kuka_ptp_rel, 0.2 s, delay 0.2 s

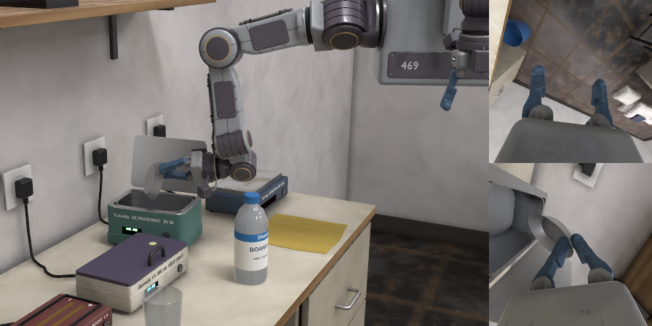R joints 133 101 -37 99 32 101 79, -5 -606 183, -4 -99 -11, 59 -11 80, 2. L joints 144 -6 61 102 43 -46 23, 311 -23 414, 0 0 -100, 0 100 0, 72. Torso joints 674. Base. Camera 1510 -378 660, -96 -3 -29, -3 100 1

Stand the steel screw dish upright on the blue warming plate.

R: PTP_REL {A1 -11.31, A2 -6.66, A3 5.06, A4 2.76, A5 -11.68, A6 -5.24, A7 -6.42}
R: GRIP(0.0)
L: PTP_REL {A1 0.00, A2 0.01, A3 0.04, A4 0.04, A5 0.00, A6 0.02, A7 0.05}
